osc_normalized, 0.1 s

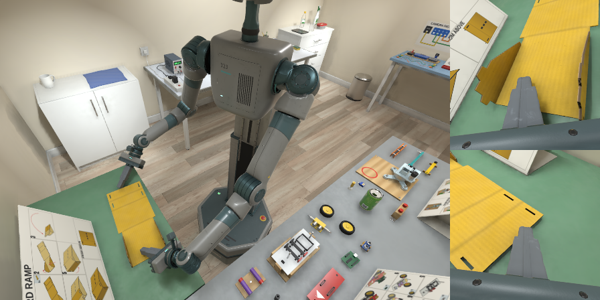R 518 -430 823, 82 13 -56, 18 -98 4, 0. L 682 -68 819, 16 -85 -51, -95 0 -30, 0. Base. Camera 850 405 1774, -63 -38 -68, -55 83 4

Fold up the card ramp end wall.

[0.005, 0.011, 0.072, -0.009, -0.003, 0.030, 1.00, 0.000, 0.000, 0.000, 0.000, 0.000, 0.000, 1.00, 0.000, 0.000, 0.000]
